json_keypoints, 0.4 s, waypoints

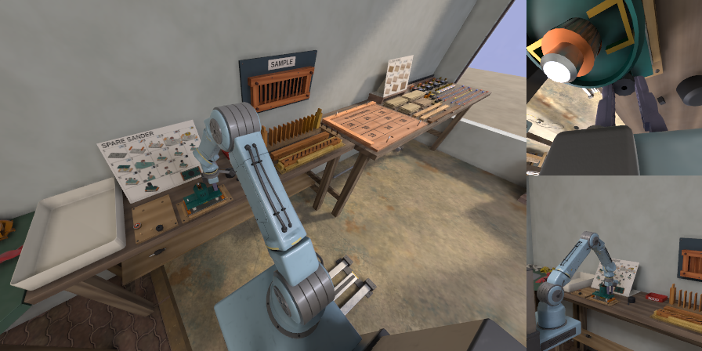R 599 38 69, -1 0 -100, 98 -18 -1, 23. Base. Camera 10 141 686, 61 -38 -70, -53 -85 0
{"arm": {"points": [599.9, 37.3, 189.3, 578.0, 41.9, 69.4, 620.6, 33.9, 69.2]}, "base": [0.0, 0.0, 0.000]}

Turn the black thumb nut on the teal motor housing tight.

{"arm": {"points": [607.6, 48.0, 188.8, 598.6, 65.9, 68.9, 614.1, 30.2, 68.7]}}
